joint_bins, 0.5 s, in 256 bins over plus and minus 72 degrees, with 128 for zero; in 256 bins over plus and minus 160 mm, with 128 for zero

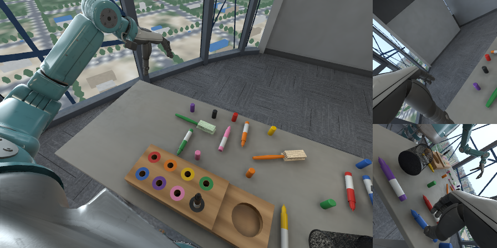R joints 70 45 -55 50 106 -85 -115, 573 -360 54, 24 7 -97, -26 96 0, 34, tips 15 22 124, 21 71 125, 4 71 125. L joints 41 57 -4 104 60 -78 6, 560 410 220, 14 -3 -99, -98 17 -14, 96, tips 15 12 123, 21 -106 124, 4 -106 125. Torso joints 238. Base. Head 32 51. Camera 162 41 536, 53 34 -77, 54 -84 0

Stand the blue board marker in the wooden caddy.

127 126 126 125 129 130 125 90 128 128 128 128 128 128 128 128 128 128 128 128 128 128 128 128 255 128 128 128 128 128 128 128 128 128 128 128 128 128 128 128
